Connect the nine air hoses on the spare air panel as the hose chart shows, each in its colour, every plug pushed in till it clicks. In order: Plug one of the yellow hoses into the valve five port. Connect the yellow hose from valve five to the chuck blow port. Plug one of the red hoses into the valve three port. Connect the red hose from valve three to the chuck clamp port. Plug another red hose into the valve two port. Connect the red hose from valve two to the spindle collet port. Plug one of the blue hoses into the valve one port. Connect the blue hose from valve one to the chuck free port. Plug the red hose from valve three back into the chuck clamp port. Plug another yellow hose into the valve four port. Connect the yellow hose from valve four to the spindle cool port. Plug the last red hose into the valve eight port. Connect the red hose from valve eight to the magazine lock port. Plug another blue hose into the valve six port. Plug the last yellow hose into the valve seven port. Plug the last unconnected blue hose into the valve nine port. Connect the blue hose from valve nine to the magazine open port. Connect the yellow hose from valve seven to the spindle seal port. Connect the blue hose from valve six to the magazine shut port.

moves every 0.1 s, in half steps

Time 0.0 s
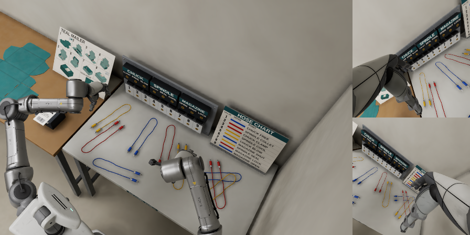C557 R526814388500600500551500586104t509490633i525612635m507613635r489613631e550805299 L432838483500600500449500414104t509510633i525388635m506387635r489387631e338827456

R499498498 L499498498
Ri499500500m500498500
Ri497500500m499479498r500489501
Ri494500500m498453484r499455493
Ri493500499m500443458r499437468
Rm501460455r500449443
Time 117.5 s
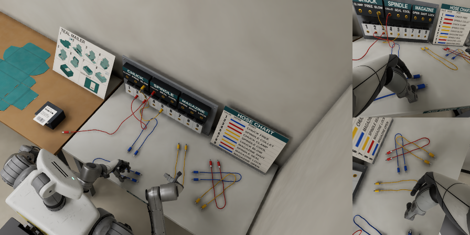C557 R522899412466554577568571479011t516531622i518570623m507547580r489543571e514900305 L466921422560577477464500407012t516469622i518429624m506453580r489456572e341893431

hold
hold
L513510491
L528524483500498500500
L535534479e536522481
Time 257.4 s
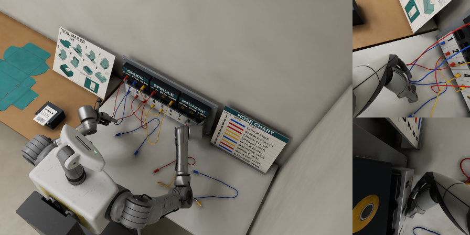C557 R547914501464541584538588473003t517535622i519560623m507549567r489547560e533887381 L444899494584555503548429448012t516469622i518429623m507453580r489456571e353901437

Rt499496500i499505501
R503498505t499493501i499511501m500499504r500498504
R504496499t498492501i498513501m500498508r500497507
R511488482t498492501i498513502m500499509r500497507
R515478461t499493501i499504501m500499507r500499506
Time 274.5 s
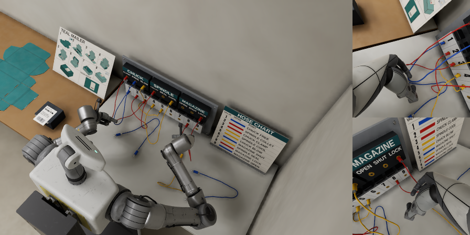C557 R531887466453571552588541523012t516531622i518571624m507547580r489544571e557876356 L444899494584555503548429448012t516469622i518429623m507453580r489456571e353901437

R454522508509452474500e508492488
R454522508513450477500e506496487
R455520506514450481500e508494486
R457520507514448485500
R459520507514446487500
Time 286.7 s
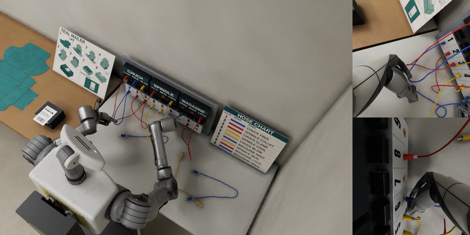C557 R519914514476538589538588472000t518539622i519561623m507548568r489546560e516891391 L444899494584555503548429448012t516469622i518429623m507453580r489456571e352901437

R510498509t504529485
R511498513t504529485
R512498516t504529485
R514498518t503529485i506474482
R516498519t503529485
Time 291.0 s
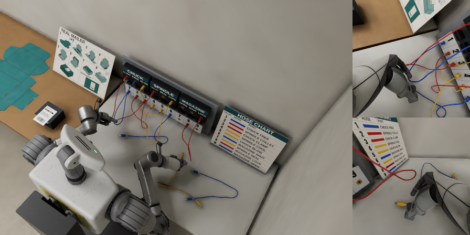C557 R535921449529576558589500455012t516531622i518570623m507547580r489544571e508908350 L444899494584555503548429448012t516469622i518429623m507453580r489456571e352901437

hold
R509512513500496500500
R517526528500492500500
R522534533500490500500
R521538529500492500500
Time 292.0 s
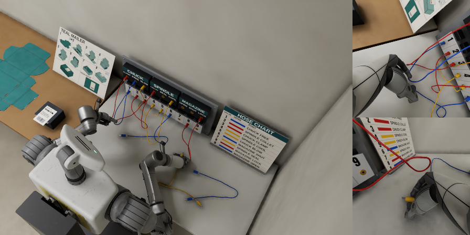C557 R540931458525576560592500462011t517532621i518570623m507547580r489544571e511907352 L444899493584555503548429448012t516469622i518429623m507453580r489456571e352901437

hold
hold
Ri500500501
Rt500502501i500497501
Rt500504501i500496501
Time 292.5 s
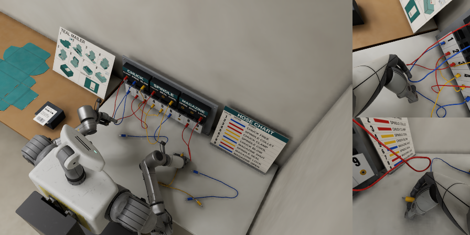C557 R540931458525576560592500462010t517532622i518569624m507547580r489544571e511907352 L444900494584555503548429448012t516469622i518429623m507453580r489456571e353901437

Ri500495500
Rt501504500i501495500
Rt501504500i501495500
Rt501504500i501495500
Rt500503500i500497499
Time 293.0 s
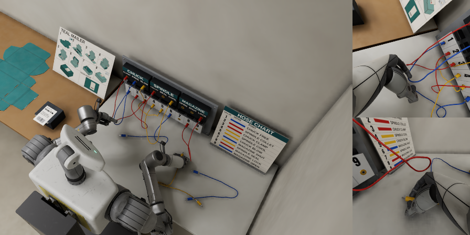C557 R540931458525576560592500462003t517537622i519563624m507547580r489544571e511907353 L444900494584555503548429448012t516469622i518429623m507453580r489456571e353901437

Rt501509498i501491496m500500497r500500498
Rt501514495i502486492r500500497
Rt502515495i503485492m500500496r500500497
Rt501515495m500500497r500500497
Rt501514495m500500497r500500497
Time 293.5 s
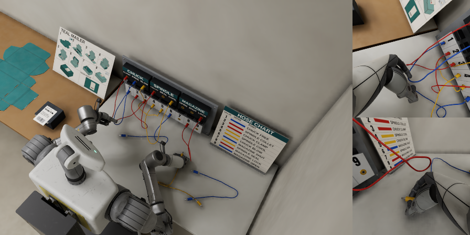C557 R540931458525576560592500462000t518538622i521562624m507547576r489544568e511907353 L444900494584555503548429448012t516469622i518429623m507453580r489456571e353901437

Rt501514495m500500497r500500497
Rt501514495m500500497r500501497
Rt501514496m500500497r500501497
Rt501514496m500500497r500501497
R501490498499500502500t501514495m500500497r500501497
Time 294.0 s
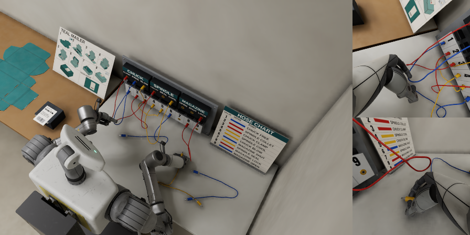C557 R540931458525576560592500462000t518538622i522562624m507547571r489545563e511907353 L444899494584555503548429448012t516469622i518429623m507453580r489456571e353901437

R499464504501502504500t501514495m500501497
R496436515505502512500t501512496i500488494r500501499
R488416528510502524500t501510497i500489495m500501498e497492549
R482420543515504535500t500506498i499494497r500501499e489490563
R476438556518506547500t501507498i500492496e474490572
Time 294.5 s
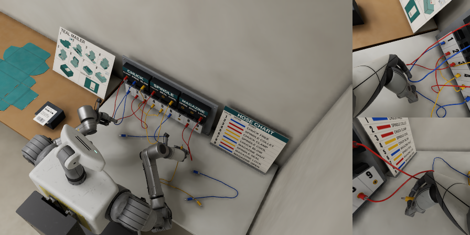C557 R537916464513575564590518460001t518538622i520562624m507549567r489546560e510906361 L444899494584555503548429448012t516469622i518429623m507453580r489456571e353901437

R471460559521506551500t501509497i501491495e463490567
R468476556522508554500t501510497i502489495e477490552
R466486549525508553500t501512496i502488494e490490537
R466490542525506553500t501513495i501486493e499494520
R468496541525506553500t501514495i501485492e499496512
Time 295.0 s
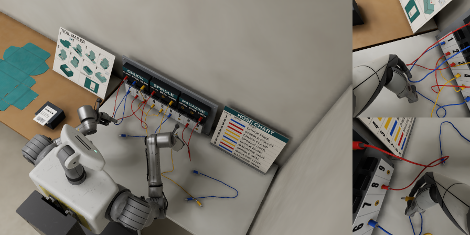C557 R528909479484560579567565464001t518538622i519562624m507549567r489547560e504904373 L444900494584555503548429448012t516469622i518429623m507453580r489456571e352901437

R469502543525506553500t501514495e484498512
R482512551523506544500t501514495e480496519
R504522561517504530500t501514495
R522526562510502517500t501514495
R529524552t501514495
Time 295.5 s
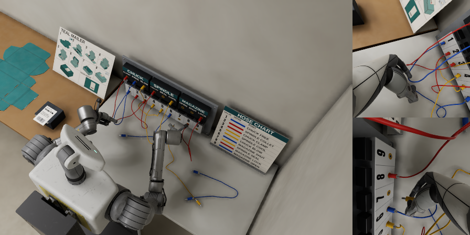C557 R525912495471538588540588475001t518538622i519562624m507549567r489547560e502902379 L444900494584555503548429448012t516469622i518429623m507453580r489456571e352901437

R524516532t501514495
R513506512t501514495
Rt501514495
R501500496t501510497i502490495
R501500496t500506498i501493497
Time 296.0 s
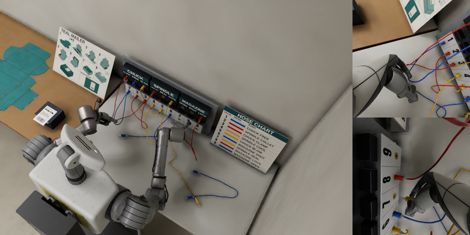C557 R528914499471538588540588475001t518538622i519562624m507549567r489547560e504900383 L444899494584555503548429448012t516469622i518429623m507453580r489456571e352901437

Rt500506498
Rt500506498
R501500496
hold
hold
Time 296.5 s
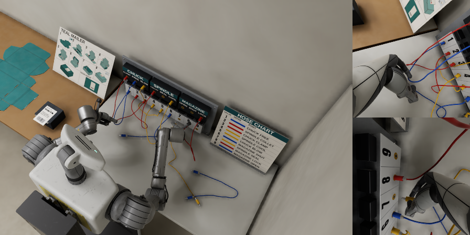C557 R528915499471538588540588475002t518538622i519562624m507549567r489547560e504900382 L444900494584555503548429448012t516469622i518429623m507453580r489456571e352901437

hold
hold
hold
hold
hold
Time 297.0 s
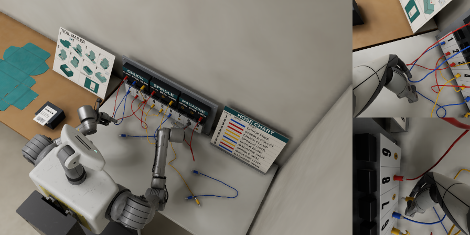C557 R528915499471538588540588475002t518538622i519562624m507549567r489547560e504900382 L444900494584555503548429448012t516469622i518429623m507453580r489456571e352901437

hold
hold
hold
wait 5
R503496505498502501500
R507494512496504501500t501511497i502489495m500500501r500500501
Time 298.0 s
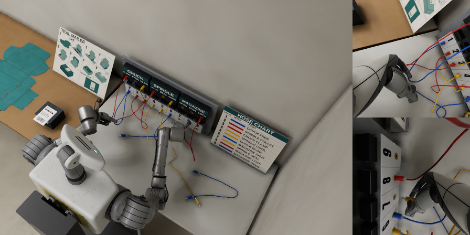C557 R529915500472539588539588474002t518538622i519562624m507549567r489547560e504899383 L444899494584555503548429448012t516469622i518429623m507453580r489456571e352901437

R508492515496504501500t501514495i503486492
R508492515497504503500t501514495i503485492
R507494512t501514495
R508496510500502500500t501514495
R508498508t502517493i504482490
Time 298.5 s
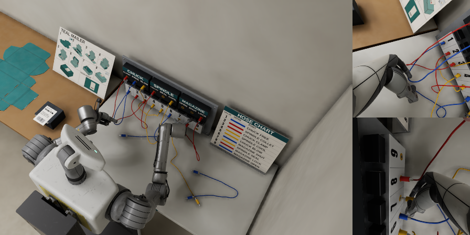C557 R531914504474540588537588471001t518538622i519562624m507549568r489547561e505897388 L444899494584555503548429448012t516469622i518429623m507453580r489456571e352901437

R506498510t502520492i504480488
R506498510t502523490i505477486
R506498510t503526488i506475483
Rt503529486i506473481e512492508
Rt504530485i507472480
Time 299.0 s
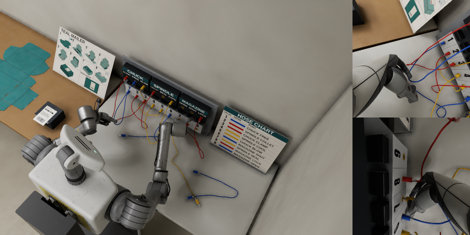C557 R532914505474540588537588471000t518538622i519561623m507549568r489547561e506896389 L444899493584555503548429448012t516469622i518429623m507453580r489456571e352901437

Rt504530485
Rt504530485
Rt504530485
Rt504530485
R503498503t504530485
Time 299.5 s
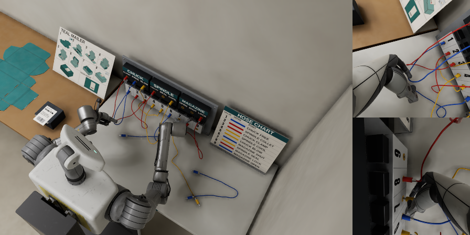C557 R532914505474540588537588471000t518538622i519561623m507549568r489547561e506895389 L444899494584555503548429448012t516469622i518429623m507453580r489456571e352901437

R505498505t504530485
R506498510t504530485
R509498513t504530485
R508498515t504530485
R510498515t504530485
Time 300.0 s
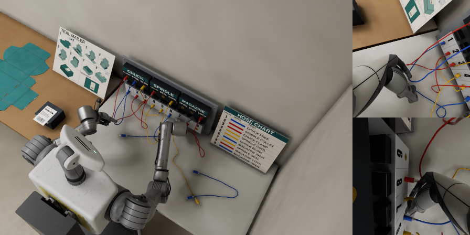C557 R532914506475540588537588471000t518538622i519561623m507549568r489547561e507895390 L444899493584555503548429448012t516469622i518429623m507453580r489456571e353901437

R512498518t504530485
R513498520t503530485
R513498520t503530485i506473481
R513498520t503530485
R512496516t503531486
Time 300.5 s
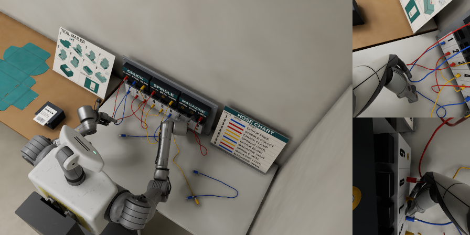C557 R533914508474539588536589471000t518538621i519560622m507549568r489547561e507894392 L444899493584555503548429448012t516469622i518429623m507453580r489456571e353901437

R512496518t504531486
Rt503530486
Rt504530486
Rt504530486
R512496516t504531486
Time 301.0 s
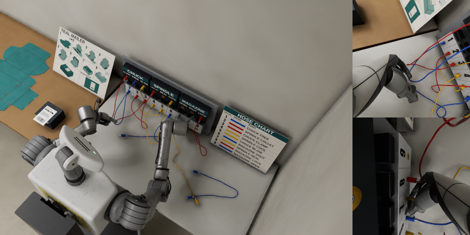C557 R533914508474539588536589471000t518538621i519560622m507549568r489547561e507894392 L444899493584555503548429448012t516469622i518429623m507453580r489456571e353901437

Rt504530486i506474482
R509496511t502522491i504481489m500500502r500499502
R507496506t500506498i501497497m500496505r500499506
Rt499495501i499508501m500499510r500496508
Rt499493501i499510501r500497508
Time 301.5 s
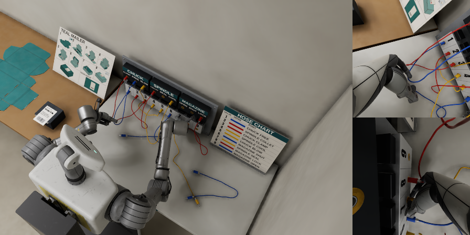C557 R534914509475539588537589471005t517535621i519565622m507546576r489543568e507894392 L444900494584555503548429448012t516469622i518429623m507453580r489456571e353901438

Rt499493501i499510502m500501505r500499505
Rt499495501i499506501m500500502
Rt499496501m500500502
R501496498
R505488483i500499500
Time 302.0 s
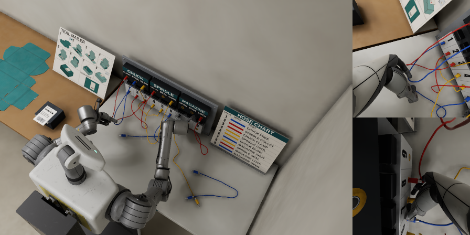C557 R534914508474540588537588471016t516529622i517574624m507547580r489543571e507894392 L444900494584555503548429448012t516469622i518429623m507453580r489456571e352901437

R509480461t500501500i500498500
R507474438t500502500i500497500e511520461
R502474418i500496500
R488478399498496499500
R478482390497492497500t500501500e496536424
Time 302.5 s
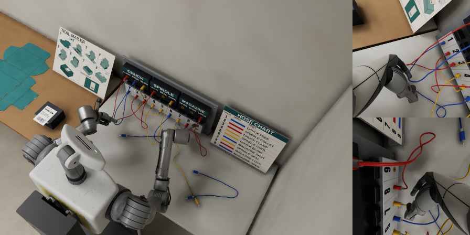C557 R533908489473540588538588471012t516531622i518570624m507547580r489543571e507900380 L444900494584555503548429448012t516469622i518429623m507453580r489456571e352901437

R493484396495476488500e556518412
R515486409491460479500e603496412
R535490427490450475500e608478430
R543492443493448473500
R544490452495446472500
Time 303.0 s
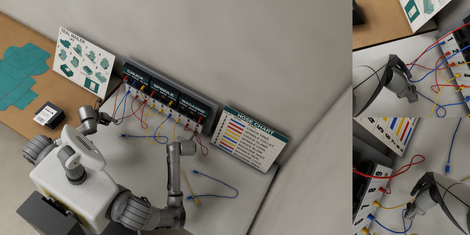C557 R539906469454553571564576485011t516531622i518570624m507547580r489543571e526900361 L445900494584555503548429448012t516469622i518429623m507453580r489456571e352901437

R543490456497448472500
R545492456500448471500
R545494456502450471500
R544496454506450471500
R541498455510450472500
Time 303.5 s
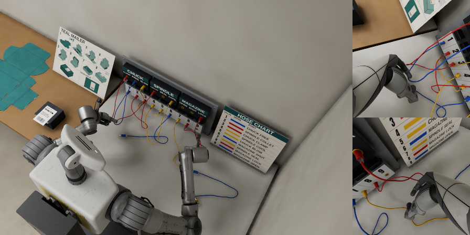C557 R550905457443567548581555520011t516531622i518570624m507547580r489543571e543891347 L444900494584555503548429448012t516469622i518429623m507453580r489456571e352901437

R541500455514450473500
R541502455513450475500
R543506456515450475500
R541508455518450478500
R542510453522452479500
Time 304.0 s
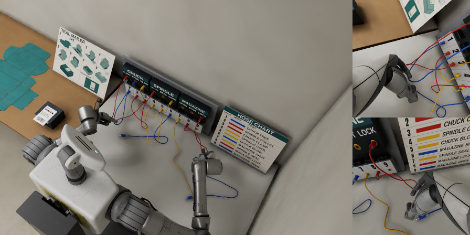C557 R561907445440574530571532562011t516531622i518570624m507547580r489543571e552882330 L445899493584555503548429448012t516469622i518429623m507453580r489456571e352901437

R542510453524452480500
R542512453526452482500
R541516455525452486500
R533528457526452488500
R523538463525456490500
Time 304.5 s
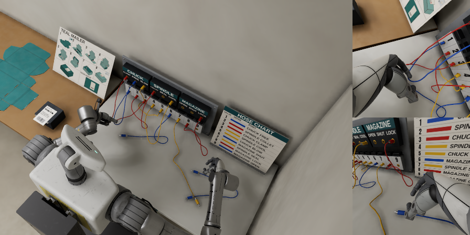C557 R571913433440577521540505592011t516531622i518570624m507547580r489543571e557874318 L445899493584555503548430448012t516469622i518429623m507453580r489456571e352901437

R504546478518470495500
R487544494509486496500
R483528502502494499500
R492510500
hold
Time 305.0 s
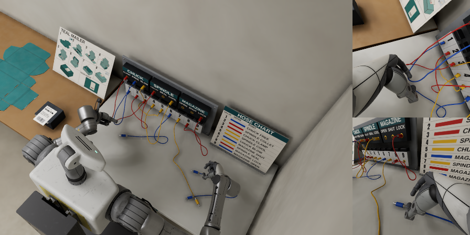C557 R570921432440577520530499596011t516531622i518570624m507547580r489543571e555876319 L445899493584555503548430448012t516469622i518429623m507453580r489456571e352901437

hold
hold
hold
R496496501
hold
R496496501
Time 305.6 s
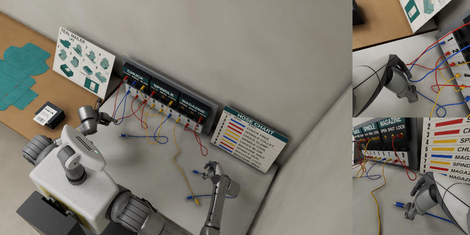C557 R569921432440577520530499595011t516531622i518570624m507547580r489543571e555876319 L445899493584555503548430448012t516469622i518429623m507453580r489456571e352901437

hold
hold
hold
R481512503
R463526506499502502500
R454536508
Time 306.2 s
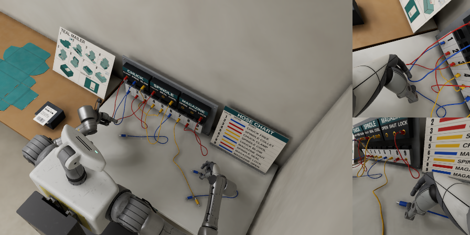C557 R565924433439577520530500595011t516531622i518570624m507547580r489543571e553878319 L445899493584555503548430448012t516469622i518429623m507453580r489456571e352901437

R459538507
R469536506500500500500
R481528503
R491516502
hold
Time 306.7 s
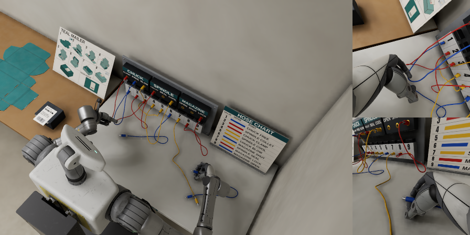C557 R559931434439577520531500595011t517531622i518570624m507547580r489543571e549883320 L444899493584555503548430448012t516469622i518429623m507453580r489456571e353901437

hold
hold
Ri500501500
hold
hold
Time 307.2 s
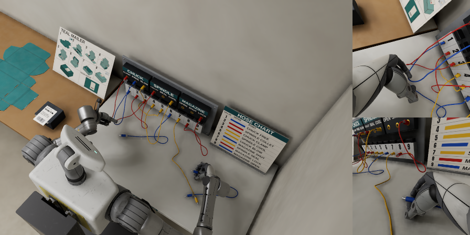C557 R559931434439577520531500595011t517532622i518570623m507547580r489543571e549883320 L444899493584555503548430448012t516469622i518429623m507453580r489456571e353901437

hold
hold
hold
Rt500503501i500496501
Rt500504501
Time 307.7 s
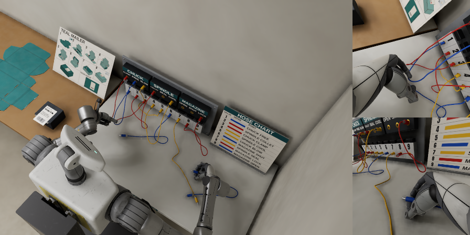C557 R559931435439577520531500595009t517533622i518568624m507547580r489543571e550883320 L444899493584555503548430448012t516469622i518429623m507453580r489456571e353901437

Ri500495500
Rt501504500i501495500
Rt501504500i501495500
Ri501495500
Rt500501500i500498499
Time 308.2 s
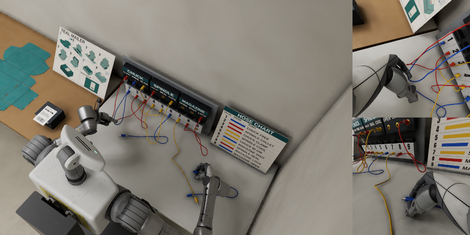C557 R559931435439577520531500595003t517536622i519562624m507547580r489543571e549883320 L444899493584555503548430448012t516469622i518429623m507453580r489456571e353901437

Rt501507498i501493496m500500498r500500498
Rt501513496i502488493m500500496r500500497
Rt501515495i502486493r500500497
Rt501514496m500500497r500500497
Rt501514496m500500497r500500497
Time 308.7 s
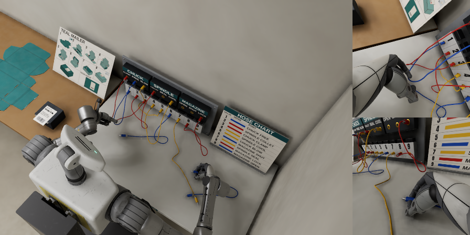C557 R559931434439577520531500595001t518537621i519561623m507547576r489544567e549883320 L444899493584555503548430448012t516469622i518429623m507453580r489456571e353901437

Rt501514496m500500497r500500497
Rt501514496m500500497r500500497
Rt501514496m500500497r500501497
R498500499t501514496m500500497r500501497
R496482501498504501500t501514496m500500497
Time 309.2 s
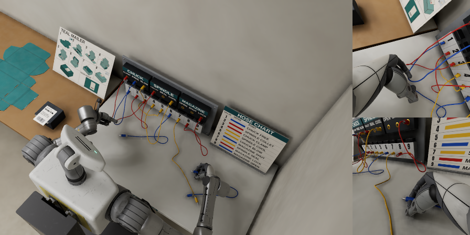C557 R559931434439577519531500595001t518537622i519561623m507547571r489545562e549883320 L444899493584555503548430448012t516469622i518429623m507453580r489456571e353901437

R495456505496508501500t501514495m500501497r500501498
R490428506491518504500t501512496i502488494
R481414507486528506500t501514495i503487493r500501499
R473420507481540509500t501514495r500501499
R468438510478546513500t501513495
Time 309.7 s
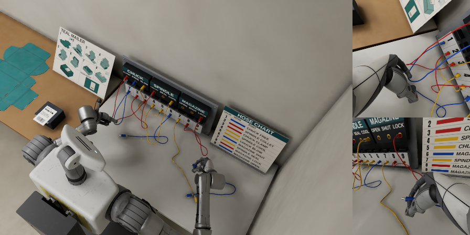C557 R555913436440576525553514584001t518538622i521561623m507548568r489546560e551880317 L444899493584555503548430448012t516469622i518429623m507453580r489456571e352901437

R466460509479550517500t501513495
R466476509478550519500t501513496
R466484509480552521500t501513496
R466486509482550522500t501513496
R468490512483550524500t502513495
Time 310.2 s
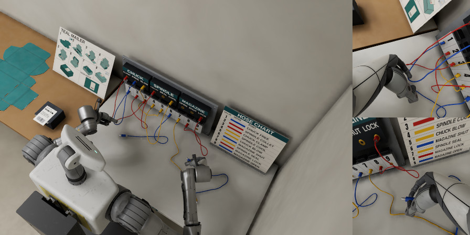C557 R547907439441571539579539548001t518538622i521561623m507548568r489546560e544888322 L445899493584555503548430448012t516469622i518429623m507453580r489456571e353901437

R470494517484550527500
R473500522486550527500
R474504526488548528500
R477506531491548531500
R480510534495548532500t501514495
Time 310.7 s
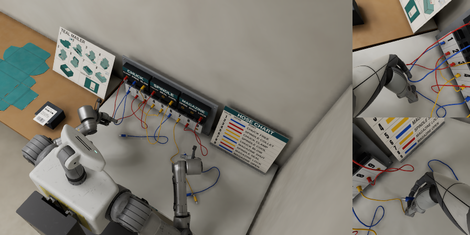C557 R542907447446560559577563507001t518538622i521561623m507548568r489546560e533898335 L444899494584555503548430448012t516469622i518429623m507453580r489456571e353901437

R482514536497548532500t501514495
R483516539500548531500t501514495i501486493
R486518542504548530500t501514495
R488520544506548531500t501514495
R496522553509544529500t501514495
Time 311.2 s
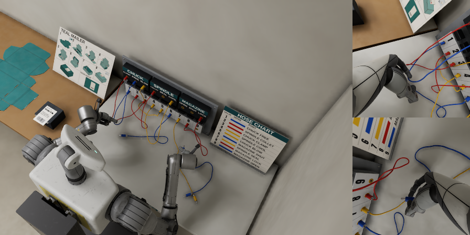C557 R539911459461544581552583480001t518538622i523561624m507548568r489546560e517906348 L444899494584555503548430448012t516469622i518429623m507453580r489456571e353901437

R508524560510540525500t501514495e463506550
R524524563506528516500t501514495e508492539
R538522558502514507500t501514495e531484540
R544518552502506501500t501514495e532480542
R542512549t501514495
